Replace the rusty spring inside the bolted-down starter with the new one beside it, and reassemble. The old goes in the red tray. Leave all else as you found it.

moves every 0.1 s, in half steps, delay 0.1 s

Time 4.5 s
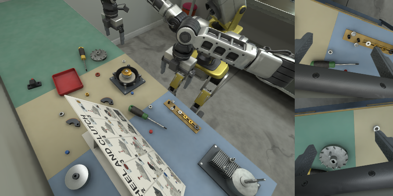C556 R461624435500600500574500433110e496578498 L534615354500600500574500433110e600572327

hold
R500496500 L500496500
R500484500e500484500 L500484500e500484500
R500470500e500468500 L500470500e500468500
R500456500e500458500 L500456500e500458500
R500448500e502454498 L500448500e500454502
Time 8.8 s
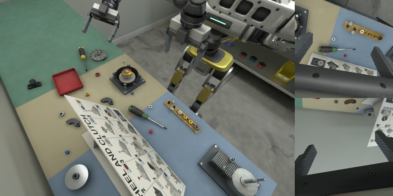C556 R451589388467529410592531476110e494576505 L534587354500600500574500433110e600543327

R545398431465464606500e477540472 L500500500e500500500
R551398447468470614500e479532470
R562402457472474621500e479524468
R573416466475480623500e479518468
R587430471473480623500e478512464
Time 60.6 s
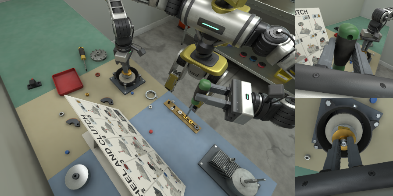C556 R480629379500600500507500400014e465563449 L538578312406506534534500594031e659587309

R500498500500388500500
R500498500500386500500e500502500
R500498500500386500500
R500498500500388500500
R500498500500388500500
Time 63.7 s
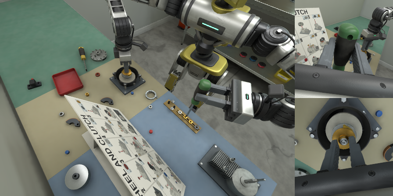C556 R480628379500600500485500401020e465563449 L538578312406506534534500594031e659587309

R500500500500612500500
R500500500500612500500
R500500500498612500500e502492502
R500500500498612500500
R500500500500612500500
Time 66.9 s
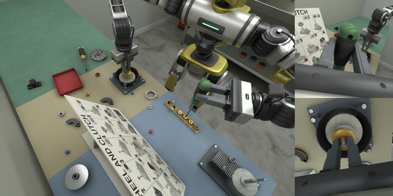C556 R480629379500600500564500577014e466557448 L538578312406506534534500594031e659587309

R500500500500388500500
R500500500500388500500e498504502
R500500500500388500500
R500500500500388500500
R500500500500388500500
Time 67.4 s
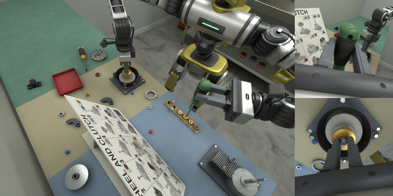C556 R480629379500600500467500594014e466560448 L538578312406506534534500594031e659587309

R500500500500388500500e500502500
R500500500500388500500
R500500500500388500500
R500500500500388500500
R500500500500388500500
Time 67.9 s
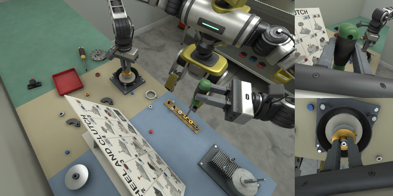C556 R480629379500600500402500521014e465562449 L538578312406506534534500594031e659587309

R500500500500388500500e500502500
R500500500500388500500
R500498500500388500500
R500498500500388500500
R500500500500388500500e500500500
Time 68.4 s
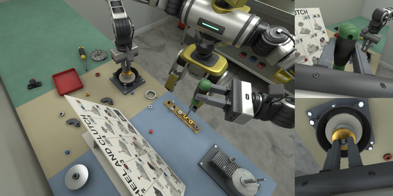C556 R481629379500600500431500427014e465564449 L538578312406506534534500594031e659587309

R500502500500388500497
R500502500500386500500
R500502500500386500500
R500502500500388500500
R500502500500388500500e500502500
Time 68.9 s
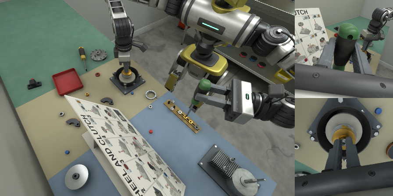C556 R481629379500600500527500404009e465565449 L538578312406506534534500594031e659587309

R500500500500388500500
R500498500500388500500
R500498500500388500500e500502498
R500496500500388500500
R500496500500412500500
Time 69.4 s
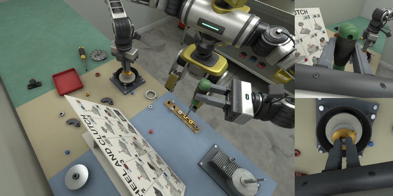C556 R480629379500600500599500484009e464566449 L538578312406506534534500594031e659587309

R500496500500456500500
hold
hold
R500500500500500500500
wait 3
R500500500500500500511
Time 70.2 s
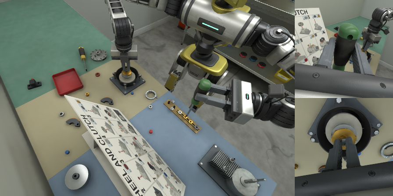C556 R480629379500600500600500503009e464566449 L538578312406506534534500594031e659587309

hold
hold
hold
R500500500500504500500
R500500500500538500500
R500498500500580500500
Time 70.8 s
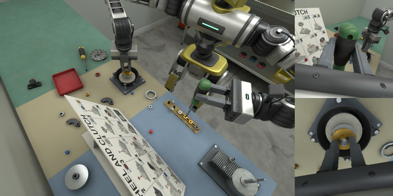C556 R480629379500600500600500499020e464566449 L538578312406506534534500594031e659587309

R500498500500604500500
R500500502500612500500e502492500
R500500502500612500500
R500500500500612500500
R500500500500612500500e502494496
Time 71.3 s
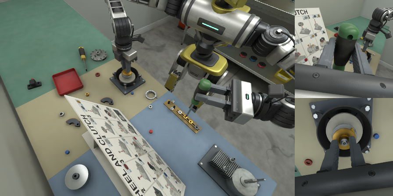C556 R480628379500600500557500418020e465565449 L538578312406506534534500594031e659587309

R500500500500612500500
R500500500500612500500
R500500500500612500500e502492500
R500500500500612500500
R500498500500612500500
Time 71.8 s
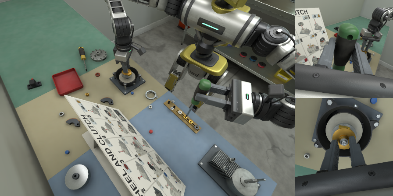C556 R480628379500600500459500409020e465564449 L538578312406506534534500594031e659587309

R500500500500612500500
R500500500500612500500e502490500
R500500500500612500500
R500500500500612500500
R500500500500612500500
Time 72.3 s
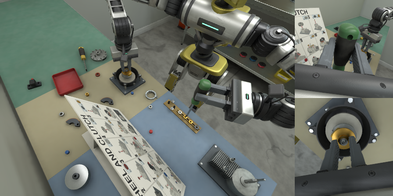C556 R480628379500600500401500488020e465562449 L538578312406506534534500594031e659587309

R500500500500612500500e502490500
R500500500500612500500
R500500500500612502500
R500500500500612502500e502490500
R500500500500612500500
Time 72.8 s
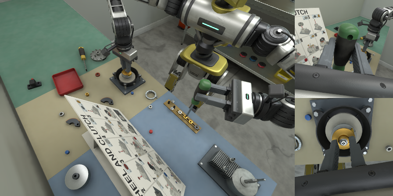C556 R480628379500600500438500579020e466560449 L538578312406506534534500594031e659587309

R500500500500612500500
R500500500500612500500e504490496
R500500500500612500500
R500502500500612500500
R500504500500612500500
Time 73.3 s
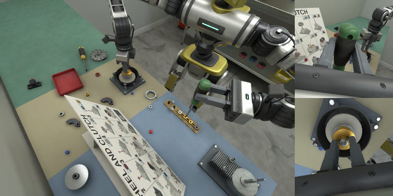C556 R480628379500600500535500594020e466558448 L538578312406506534534500594031e659587309

R500504500500610500500e503490494
R500502500500576500500
R500500500500532500500
hold
R500500500500500500496
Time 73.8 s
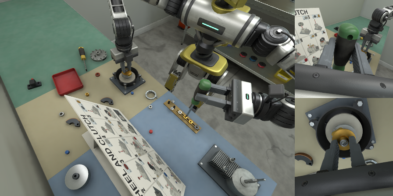C556 R480629379500600500585500553020e467557448 L538578312406506534534500594031e659587309

hold
R500500500500498500496
hold
R500500500500500500496
hold
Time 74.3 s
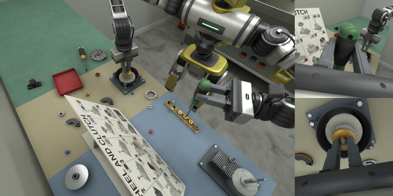C556 R480629379500600500584500554014e467557448 L538578312406506534534500594031e659587309

R500500500500498500496
R500500500500464500500
R500500500500420500500
R500500500500394500500
R500500500500388500500e498504502
R500500500500388500500
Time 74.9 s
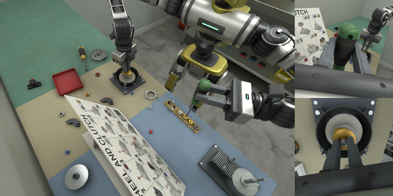C556 R480629379500600500541500591014e466559448 L538578312406506534534500594031e659587309

R500500500500388500500
R500500500500388500500
R500500500500388500500e498504504
R500500500500388500500
R500500500500388500500
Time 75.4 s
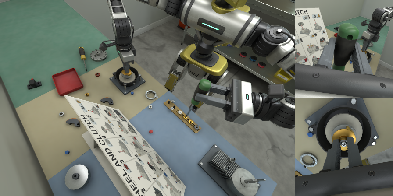C556 R480629379500600500443500582014e466561449 L538578312406506534534500594031e659587309

R500500500500388500500
R500500502500388500500e500504500
R500500502500388500500
R500500502500388500500
R500500502500388500500
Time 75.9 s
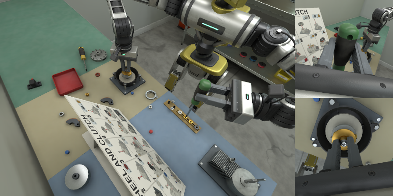C556 R480629379500600500400500494014e465563449 L538578312406506534534500594031e659587309

R500500502500388500500e500502498
R500500500502388500500
R500498500502388500500
R498496500500388500500
R498496500498392500500e500500504
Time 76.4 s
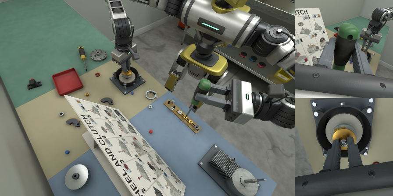C556 R481629379500600501453501412014e465564449 L538578312406506534534500594031e659587309

R500496500500426500500
R500498500500468500500
hold
hold
hold
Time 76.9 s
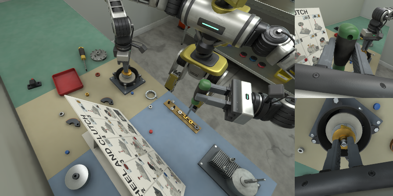C556 R480628379500600500495500400014e465564449 L538578312406506534534500594031e659587309

hold
hold
R500502500
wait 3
R500494500
R500486500
R500472500
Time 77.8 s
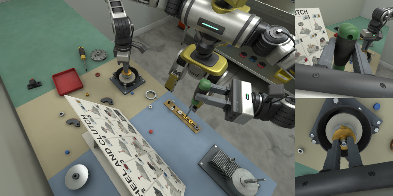C556 R480628379500600500495500400014e465564449 L538578312406506534534500594031e659587309

R500462500
R500462500
R500472500500508500500
R500486500500546500500
R500496500502586500500
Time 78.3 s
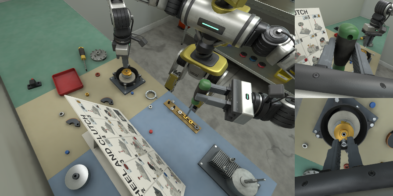C556 R480620379501600500489500401014e465561450 L538578312406506534534500594031e659587309

R500500500502608500500e504486496
R500500500500612500500
R500500500500612502500
R500500500500612500500
R500500500500614500500e504488502
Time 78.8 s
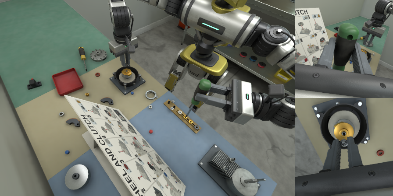C556 R480619379500600500407500463014e466559450 L538578312406506534534500594031e659587309

R500500500500614500500
R500500500500612502500
R500500498500606500500
R491502489500572500500
R479506476500536500500e502490478
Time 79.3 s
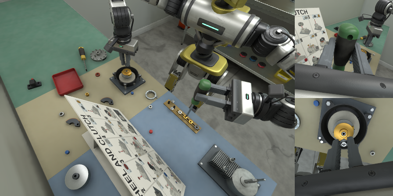C556 R480620379500600500412500548014e467557449 L538578312406506534534500594031e659587309

R463514456500524500500
R447520437500528500500
R440526430500532500500
R440530430498530502500
R454542444498524502500
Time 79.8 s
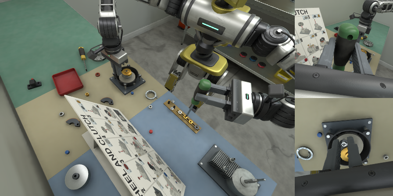C556 R467625363501600500430500572014e467558434 L538578312406506534534500594031e659587309

R468556463498516502500
R484568484
R495572494500502500500
R500562500
R500546500
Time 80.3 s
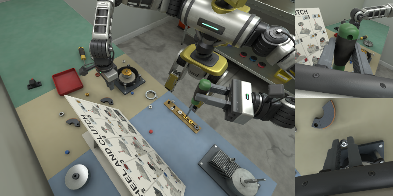C556 R463642358500600500436500577014e467566427 L538578312406506534534500594031e659587309

R500526500
R500512500e502498496
R500504500
R500502500500500500513
hold
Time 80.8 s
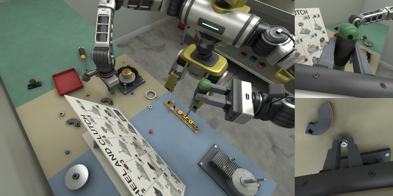C556 R462645358500600500436500577023e467567426 L538578312406506534534500594031e659587309

hold
hold
hold
hold
hold
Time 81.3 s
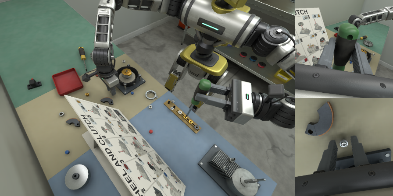C556 R462646358500600500436500577027e467567426 L538578312406506534534500594031e659587309

hold
hold
R500488500
R500470502
R502446502
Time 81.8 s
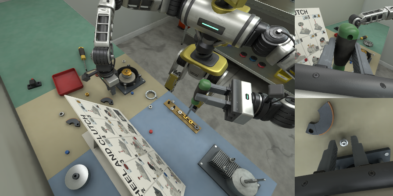C556 R463641358500600500436500577027e467566427 L538578312406506534534500594031e659587309

R505430506
R516430520
R532440539
R550456557
R560472572
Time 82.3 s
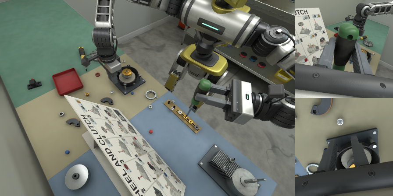C556 R469627366500600500436500577027e467558437 L538578312406506534534500594031e659587309

R560488572e499488566
R553502563500500500507
R534520541
R518532520
R507528507
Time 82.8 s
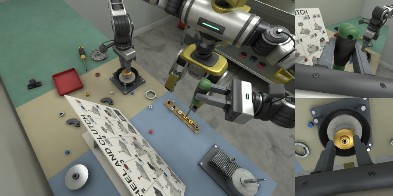C556 R481629379500600499436500577034e466559448 L538578312406506534534500594031e659587309

R502518502
hold
hold
hold
R500500500500500500496
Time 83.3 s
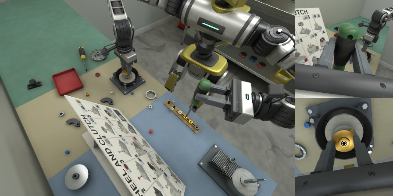C556 R481631379500600499436500577034e466559448 L538578312406506534534500594031e659587309

hold
R500500500500500500496
hold
R500500500500500500496
hold
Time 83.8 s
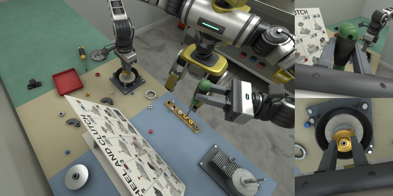C556 R481631379500600499436500577022e466559448 L538578312406506534534500594031e659587309

R500500500500500500496
hold
R500500500500500500496
hold
R500500500500500500496
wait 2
R500494500
R498486502
R494470505
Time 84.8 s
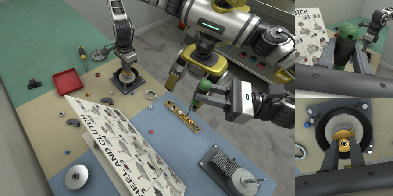C556 R481630379500600500436500577020e466559449 L538578312406506534534500594031e659587309

R489460511
R473466531
R457484551
R442502566
R435514573e512528575
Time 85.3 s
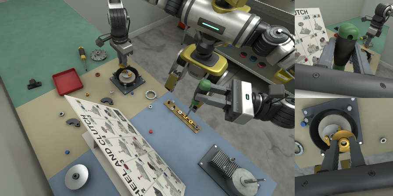C556 R474623387500600499436501577020e467562461 L538578312406506534534500594031e659587309

R433522575
R439528569
R455542553
R471556533
R486566516
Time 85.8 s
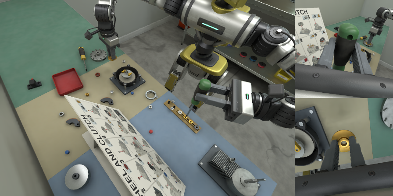C556 R458633405500600499436500577020e470570476 L538578312406506534534500594031e659587309

R496568504
R500558500e495518494
R500544498e495520494
R500526500
R500512500
